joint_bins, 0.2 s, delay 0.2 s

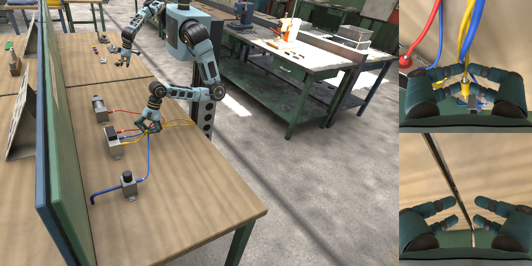R joints 36 92 -66 137 54 -64 -25, 341 -336 123, 22 -8 -97, 18 98 -4, 26, tips 19 -21 109, 19 21 109, -19 20 109, -19 -20 109. L joints -25 15 14 128 11 -87 -36, 357 365 63, 31 17 -94, -80 58 -16, 2, tips 19 10 109, 19 -9 109, -19 -13 108, -19 12 108. Torso joints 826. Base. Camera 533 1259 757, -36 -71 -60, -91 40 8

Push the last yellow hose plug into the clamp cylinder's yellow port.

128 128 128 126 129 130 126 59 128 128 128 128 128 128 128 128 128 128 128 128 129 128 126 128 126 127 129 0 128 128 128 128 128 128 128 128 128 128 128 128 128 128 129 128
